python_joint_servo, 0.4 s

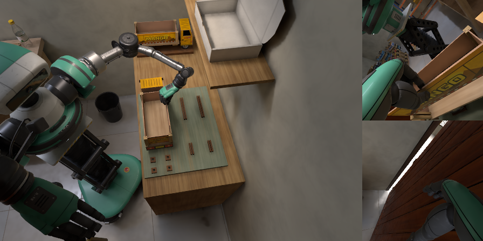R joints 129 29 -71 61 -98 108 -150, 492 -191 753, 0 0 -100, 100 0 0, 96, tips 15 -12 123, 21 106 124, 4 106 125, -13 107 122, -28 104 102. L joints 70 81 -76 83 126 -106 -138, 340 420 281, 9 -23 -97, 75 66 -9, 0, tips 15 -39 124, 16 -53 126, 6 -44 65, -10 -42 58, -22 -41 53. Torso joints 401. Base. Camera 720 -154 1275, -22 45 -87, 88 47 2
right.servo_j([2.257, 0.513, -1.246, 1.061, -1.716, 1.879, -2.612])
right.gripper.move(0.096)
right.move_thumb(0.015, -0.012, 0.123)
right.move_index(0.021, 0.106, 0.124)
right.move_middle(0.004, 0.106, 0.125)
right.move_ring(-0.013, 0.107, 0.122)
right.move_little(-0.028, 0.104, 0.102)
left.servo_j([1.214, 1.413, -1.325, 1.454, 2.191, -1.843, -2.401])
left.gripper.move(0.000)
left.move_thumb(0.015, -0.039, 0.124)
left.move_index(0.016, -0.053, 0.126)
left.move_middle(0.006, -0.044, 0.065)
left.move_ring(-0.010, -0.042, 0.058)
left.move_little(-0.022, -0.041, 0.053)
torso.move(0.401)
base.move(0.000, 0.000, 0.000)

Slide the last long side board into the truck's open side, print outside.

left.servo_j([1.199, 1.410, -1.331, 1.449, 2.186, -1.827, -2.416])
left.gripper.move(0.001)
left.move_thumb(0.016, -0.045, 0.123)
left.move_index(0.017, -0.046, 0.124)
left.move_little(-0.021, -0.041, 0.053)
